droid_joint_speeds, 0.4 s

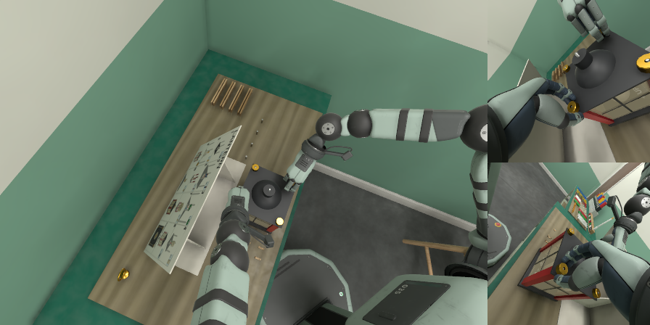R joints 125 14 32 90 -10 -50 -93, 469 -21 194, -2 6 -100, -37 93 7, 25, tips 13 20 105, 20 58 106, 5 58 105, -8 34 53. L joints 140 37 25 120 12 2 -55, 495 151 191, 5 -5 -100, -78 62 -7, 25, tips 13 -20 105, 20 -58 106, 6 -58 105, -8 -34 55. Torso joints 725. Base. Camera 388 274 880, 28 -27 -92, -53 -85 8

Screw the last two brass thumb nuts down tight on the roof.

[-0.33, -0.56, -0.12, -0.94, -0.44, -1.33, -0.80, 0.69, 0.000, 0.000, 0.000, 0.000, 0.000, 0.000, 0.000, 0.000, 0.000, 0.000, 0.000, 0.000, 0.00, -0.80, 0.35, 0.19, 1.20, 0.56, 2.53, 0.68, 0.000, 0.000, 0.000, 0.000, 0.000, 0.000, 0.000, 0.000, 0.000, 0.000, 0.000, 0.000, 0.001, 0.000, 0.000, 0.000]
